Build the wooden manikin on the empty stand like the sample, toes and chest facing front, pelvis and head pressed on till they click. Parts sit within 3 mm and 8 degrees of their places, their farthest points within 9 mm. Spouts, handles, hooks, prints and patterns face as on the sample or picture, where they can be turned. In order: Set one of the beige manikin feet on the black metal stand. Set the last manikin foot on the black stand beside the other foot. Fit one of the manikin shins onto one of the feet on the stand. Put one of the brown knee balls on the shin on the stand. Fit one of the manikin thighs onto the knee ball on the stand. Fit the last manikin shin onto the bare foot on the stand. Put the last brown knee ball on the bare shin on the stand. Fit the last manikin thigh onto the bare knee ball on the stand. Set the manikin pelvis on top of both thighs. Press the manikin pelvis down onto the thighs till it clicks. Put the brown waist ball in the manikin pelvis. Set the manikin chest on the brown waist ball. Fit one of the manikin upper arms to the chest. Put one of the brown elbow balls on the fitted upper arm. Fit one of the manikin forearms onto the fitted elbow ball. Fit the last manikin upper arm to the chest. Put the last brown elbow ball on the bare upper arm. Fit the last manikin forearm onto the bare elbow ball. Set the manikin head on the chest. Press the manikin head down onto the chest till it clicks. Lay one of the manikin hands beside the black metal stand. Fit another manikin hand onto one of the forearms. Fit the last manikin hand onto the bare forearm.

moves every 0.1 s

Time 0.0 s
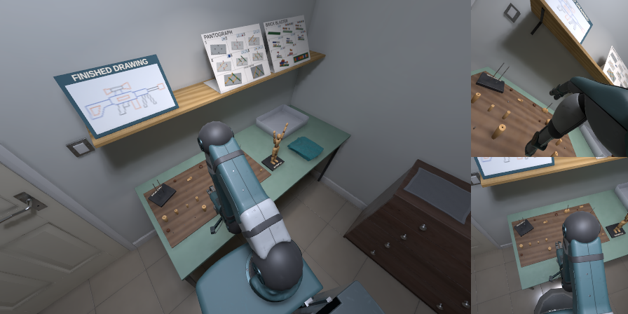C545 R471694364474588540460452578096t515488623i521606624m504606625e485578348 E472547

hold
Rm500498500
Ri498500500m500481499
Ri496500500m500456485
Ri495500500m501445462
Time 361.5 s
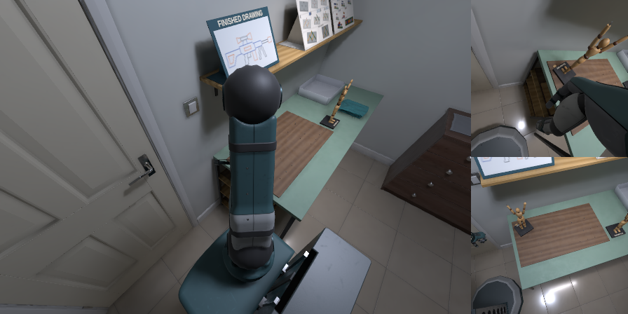C547 R500673375489594467513534593018t515524625i515570625m507544574e505536323 E454549

R561508502502518499500
R562508498501518499500
R562508494501518499500
R561508489501518499500
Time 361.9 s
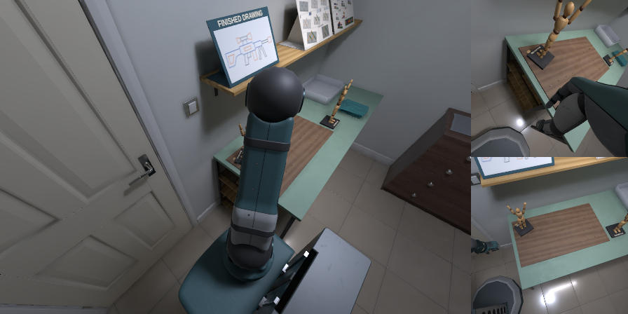C547 R523677374482594473537532587018t515524625i515570625m507544574e515538325 E454549

R560508485501518499500
R559508482501518499500
R557508479501518499500
R553507476501517499500
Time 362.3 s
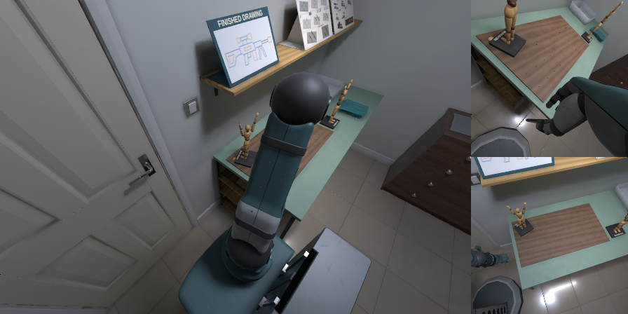C547 R546680367476595480559531575018t515524625i515570625m507544574e527540325 E454549

R548507475501515499500
R538506478500512499500
R528504484500508499500
R516502491500504499500
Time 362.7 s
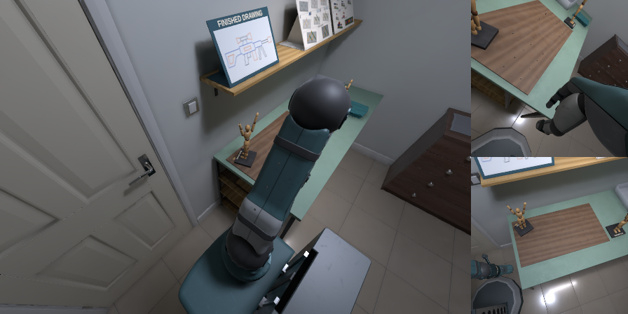C547 R559682360474595484570530565018t515524625i515570625m507544574e535541322 E454549

R507500495
hold
R501500499
B501500500
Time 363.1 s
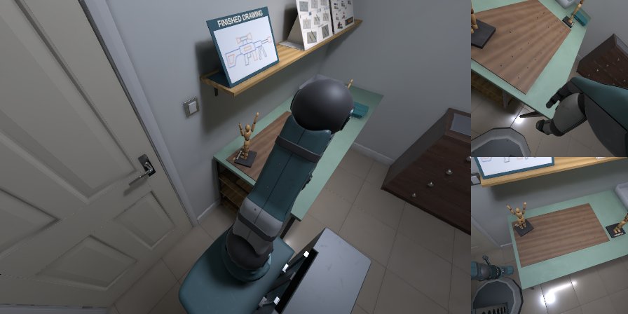C547 R560682359474595484571530564018t515524625i515570625m507544574e536541322 E454549

B507500500
B520500500
B535500502
B547500505
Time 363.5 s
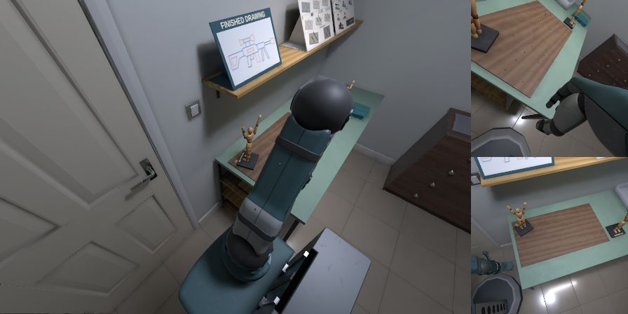C547 R560682360474595485570530564018t515524625i515570625m507544574e538541320 E454549

B555501505
B560501504
B561501503
B559501501
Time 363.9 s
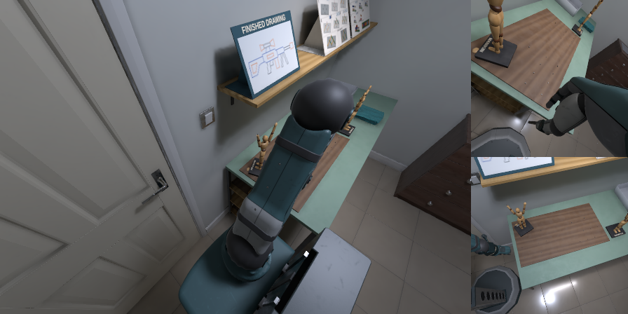C547 R561682359474595484571530564018t515524625i515570625m507544574e539541319 E454549

B552501501
B543501500
B530501499
B516501498
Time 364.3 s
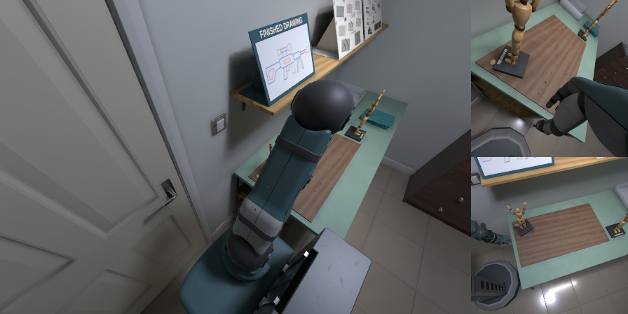C547 R561682359474595484571530564018t515524625i515570625m507544574e538541321 E454549

hold
hold
hold
hold
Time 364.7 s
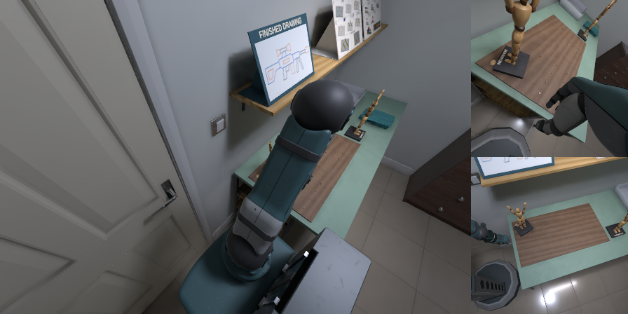C547 R561682359474595484571530564018t515524625i515570625m507544574e536541322 E454549

hold
hold
hold
hold
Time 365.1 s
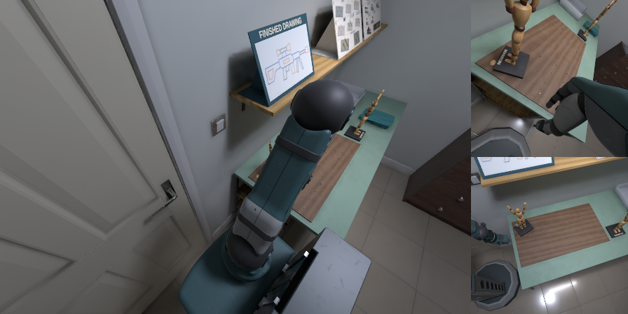C547 R561682359474595484571530564018t515524625i515570625m507544574e536541322 E454549

R499500502 B500500500
R494501508501497499500t500496500i500504500
R487503517503493498500
R479506528504489496500
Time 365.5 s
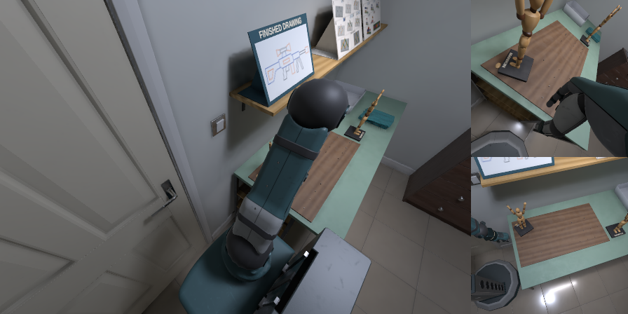C547 R557683364477596485567527570023t514520625i515573625m507544574e535542324 E454549

R473507537506487496500
R469508543507486496500
R468510545508486496500
R468514545508486496500
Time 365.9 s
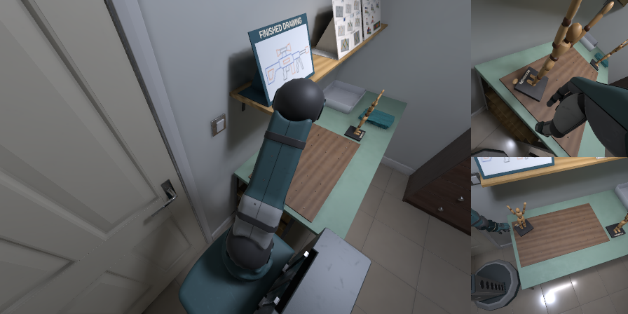C547 R546687382486599491552515584024t514520625i515574625m507544574e531547334 E454549

R470519546508488497500
R474524545507490498500
R478529544506491498500
R482535541506493498500
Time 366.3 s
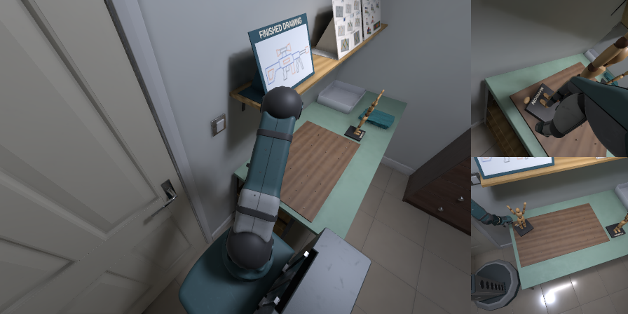C547 R536698401490600498539506592024t514520625i515574625m507544574e526558348 E454549

R486539538505495499500
R491541534504496499500
R495540530503497499500
R497534524
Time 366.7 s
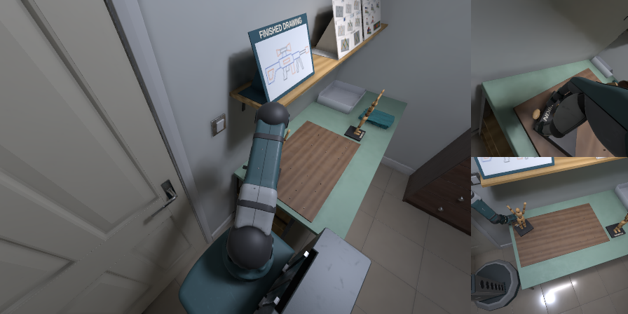C547 R533715414492600501534502594024t514520625i515574625m507544574e525576361 E454549

R498526517502499500500
R500515509
hold
hold
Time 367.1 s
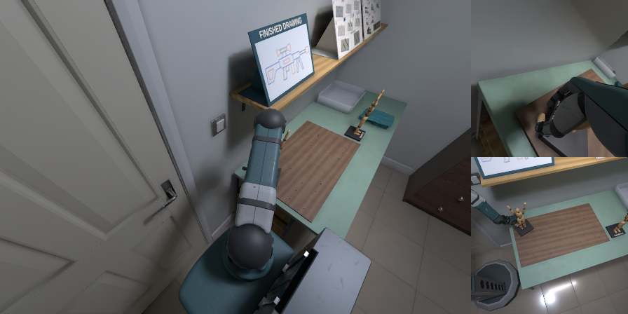C547 R532720418492600503533500594024t514520625i515574625m507544574e525584364 E454549

hold
R501504500501501501500
R503508499501502501500
R503511499500502501500
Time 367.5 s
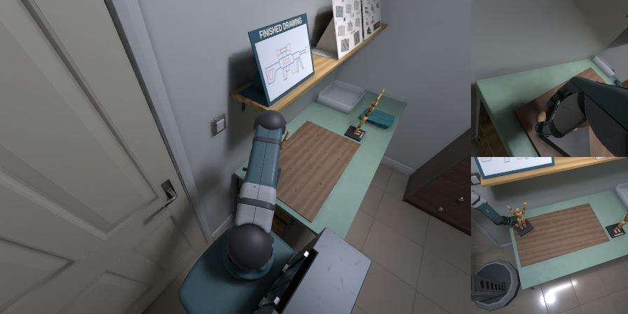C547 R533723418491600504535500594024t514520625i515574625m507544574e526585365 E454549

R502511499500502501500
R501509499
R501508499
hold
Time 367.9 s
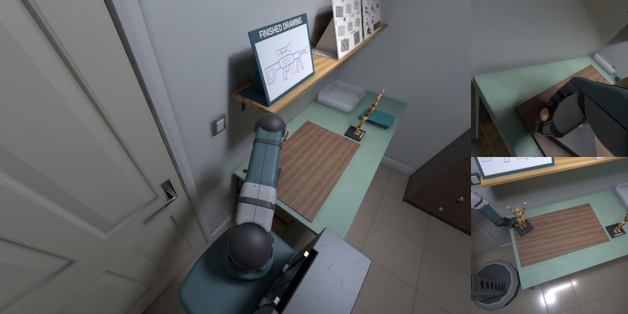C547 R534726417490599504536500593024t514520625i515574625m507544574e526589366 E454549

hold
R500500500
hold
Rt501503500i500499500
R499500500501496497500t501507499i501496499m500500499
R498500499503492494500t500503500i500497500m499500501
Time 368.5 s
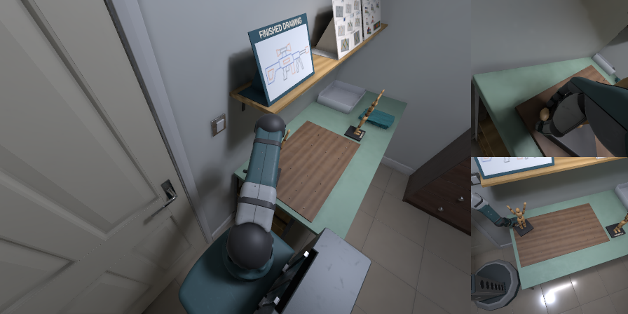C547 R534727418492600504534499594021t515522625i515572625m507544574e526589366 E454549

R499501499502494495500t500504499i500497500m499500500
Rt500499500i500501500m500500501
Rt500498500i500499500
Rt499497500i499500500
R500501500i500499500
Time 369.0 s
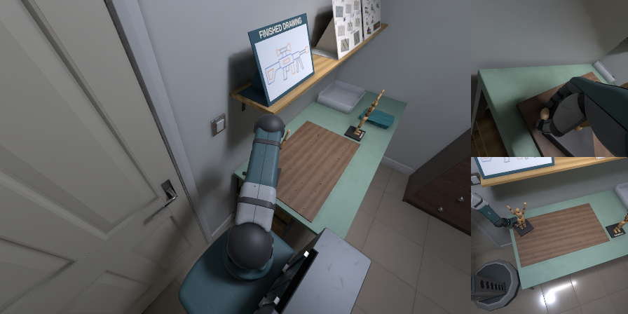C547 R534727417496600505529496596018t516524624i515571625m506544574e526590366 E454549

hold
Rt499503500i500496500
hold
R500501500i500496500
Rt499503500i500495500
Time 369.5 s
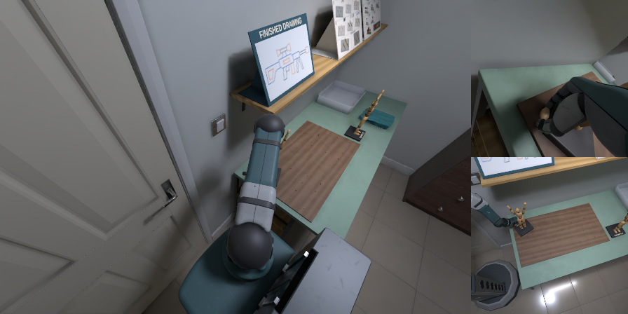C547 R534727417496600505529496595015t516525624i515567625m507544574e526590367 E454549

Rt499504500
Ri500495500
Rt500502500i500501500
Rt500504499i501496499m500500499
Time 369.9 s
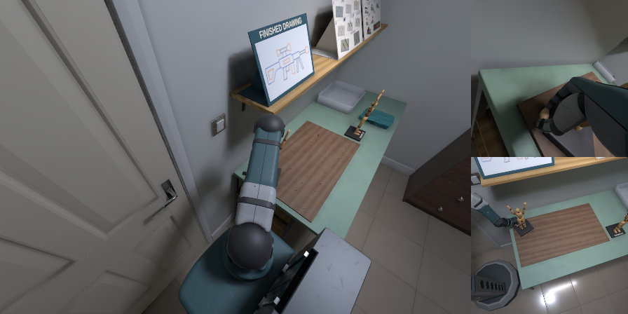C547 R533727417496600505529496596014t515525625i515565626m507544574e526590367 E454549

Rt500506499i501495499m500500497
Ri501494499
Rm500500497
Rt500506499m500500497
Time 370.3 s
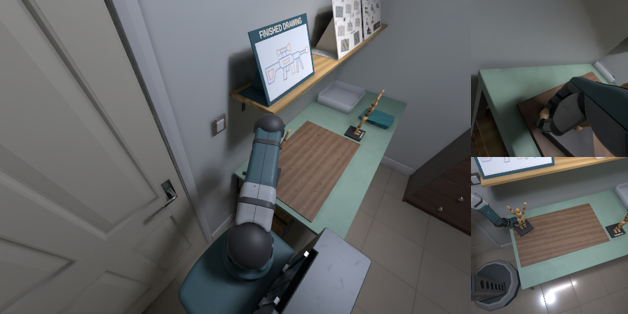C547 R533727417496600505529496596013t515526625i516563625m507544571e526590366 E454549

Ri500496499m500500497
Rm500500497
hold
hold
R500500500
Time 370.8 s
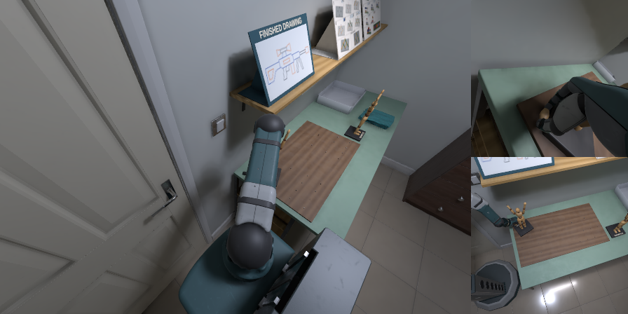C547 R533726417496600505529496596013t515526625i515563625m507544568e526590366 E454549

R500499500
R499497501
R499495501m500500499
R499494501
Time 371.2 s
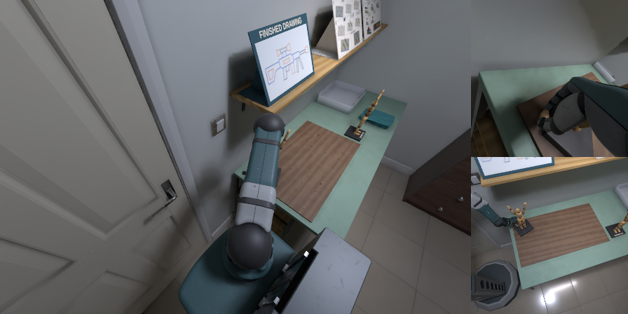C547 R533725418496600505529496596008t516529624i516561625m507544567e526588366 E454549

R499494501500499500500m499500500
Ri500498500m500500501
R499499500t500501500m500500501
Rt500502501i500499501m500500507
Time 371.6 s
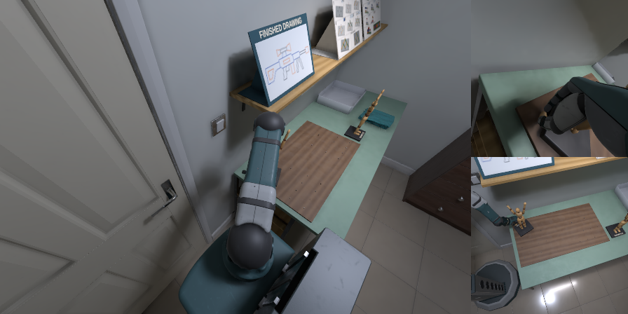C547 R533724418496600505529496596005t516531624i516559625m507544567e525587366 E454549

Rt499503501i500498501
Rt499503501i500497501
Rt500505500i501495500
Rt500506500i501494500
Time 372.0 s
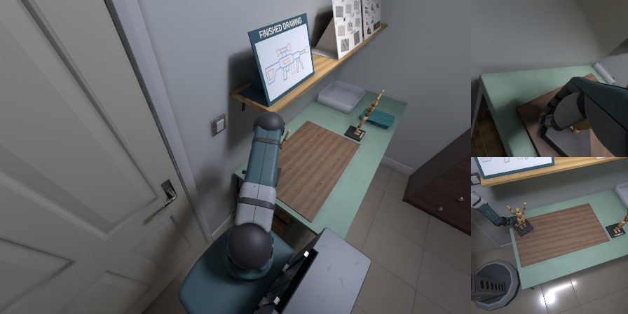C547 R533724418496600505529496596000t515535625i516556626m506544574e525587366 E454549

R500498500t500494500i499505500
R499493500t500487500i499515500
R498488501
R497486501i499510499
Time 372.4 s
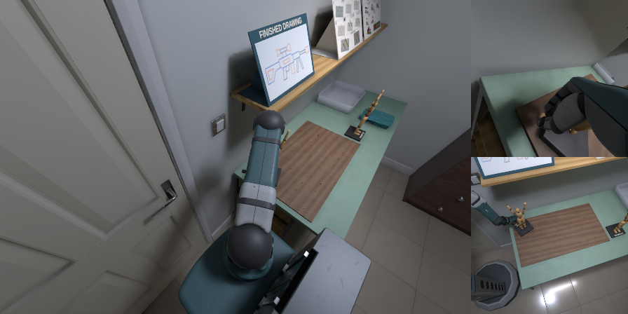C547 R532721418496600505529496596013t515527625i516565626m506544574e525585365 E454549

R497488501500499500500
R498493500
hold
hold
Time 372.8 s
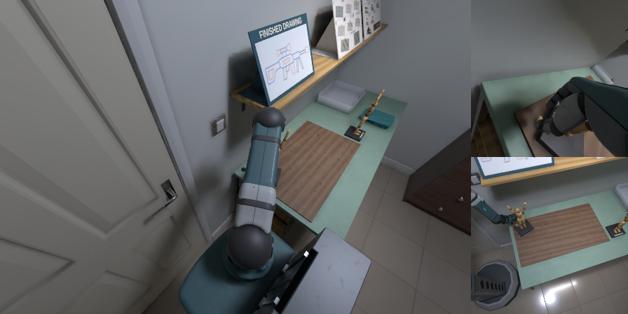C547 R531718418496600505528496596017t515524625i515569625m506544574e524582364 E454549

R500500501
Rt500498500i500503501
Rt500489501i500513502
Rt500476501i500526501
Rt500469499i500530498
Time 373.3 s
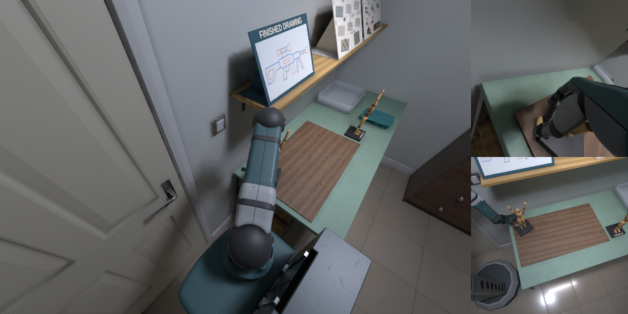C547 R531718418496600505528496596043t515508626i515589627m506544574e524582364 E454549

Rt500474497i500523496
hold
hold
hold
hold
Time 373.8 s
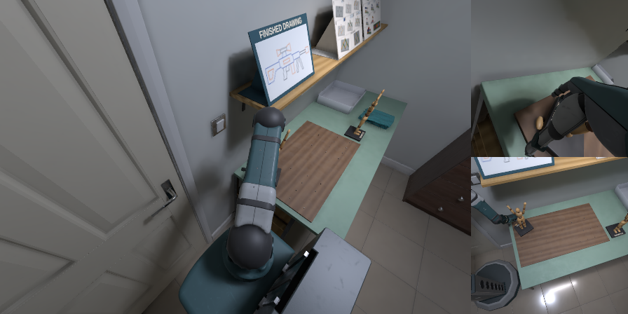C547 R531718418496600505528496596072t515488623i515606623m506544574e524582364 E454549

Rt500513501i500485502
Rt500516500i500481497
Rt500515498i500484495
Rt500510493i501486483
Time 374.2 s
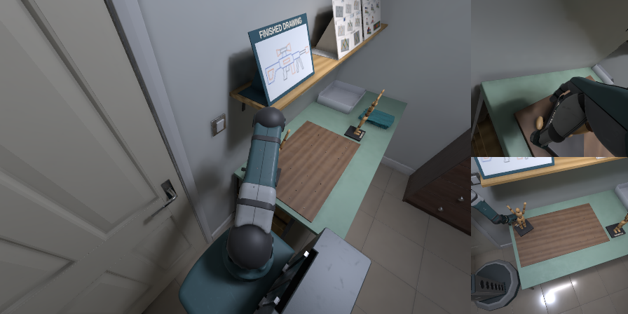C547 R531718418496600505528496596045t515504623i515586620m506544574e524582364 E454549

Rt500512485i501489486
Rt501510485i502490490
Rt501511489i501497497
Rt500504496i500497500
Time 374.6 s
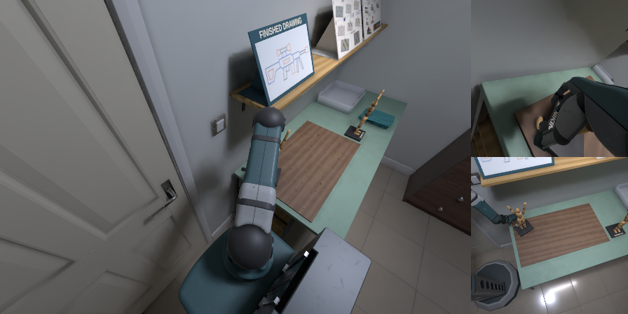C547 R531718418496600505528496596026t516518607i517574607m506544574e524582364 E454549

Rt500504499
Rt500501500i500499500
Rt500500499
Rt500500499i500498500
Rt500502499i500497499m500500497
Rt500502500
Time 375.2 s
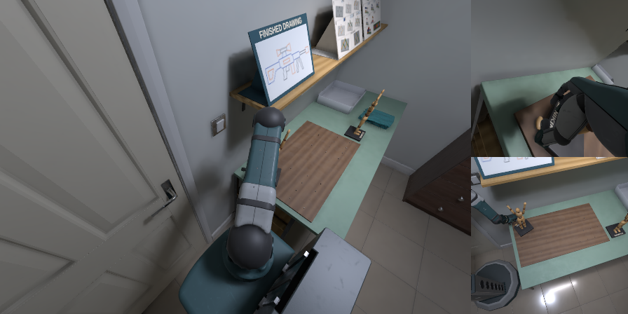C547 R531718418496600505528496596022t516521606i517571607m506544572e524582364 E454549

Ri500502500m500500501
Rt500500501
hold
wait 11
Rt499494502i498508504
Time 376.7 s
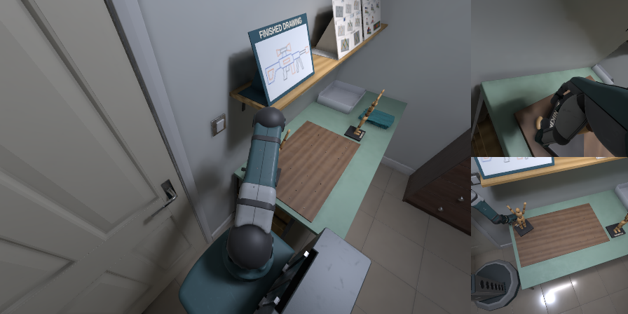C547 R531718418496600505528496596022t516521607i517573607m506544574e524582364 E454549

Rt499489511i498516516
Rt500480517i499529516
Rt497474513
Rt498479505i501510501
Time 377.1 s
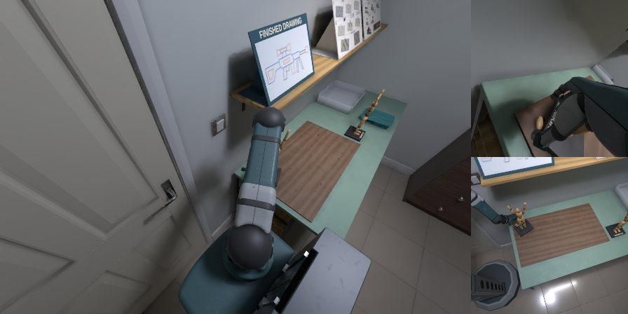C547 R531718418496600505528496596058t515500624i515602624m506544574e524582364 E454549

Rt501489500i501502500
Rt502496499i500502499
Rt501498499
hold
